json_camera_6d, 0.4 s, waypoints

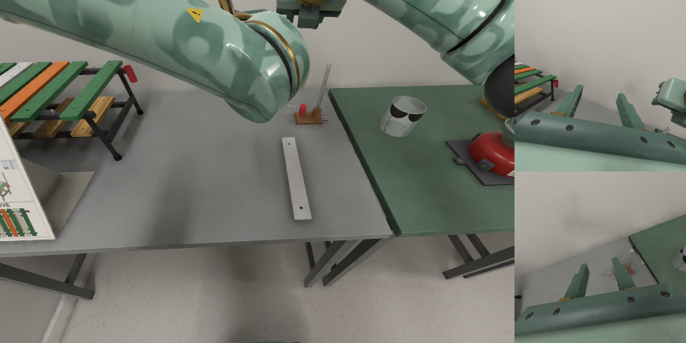R 97 -319 446, 8 -22 97, 99 9 -6, 43. L -65 -235 332, -32 -69 65, 95 -26 20, 62. Base. Camera 458, 0 -63 -78
{"right": {"position": [0.097, -0.319, 0.446], "rotation": [0.078, -0.971, -0.228, 0.994, 0.094, -0.061], "gripper": 0.043}, "left": {"position": [-0.065, -0.235, 0.332], "rotation": [-0.034, -0.679, -0.733, 0.946, -0.258, 0.195], "gripper": 0.062}, "base": [0.000, 0.000, 0.000]}

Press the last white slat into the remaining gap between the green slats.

{"right": {"position": [0.098, -0.319, 0.446], "rotation": [0.078, -0.971, -0.228, 0.994, 0.094, -0.061], "gripper": 0.043}, "left": {"position": [0.018, -0.140, 0.416], "rotation": [-0.146, -0.895, -0.422, 0.951, -0.244, 0.188], "gripper": 0.062}, "base": [0.000, 0.000, 0.000]}
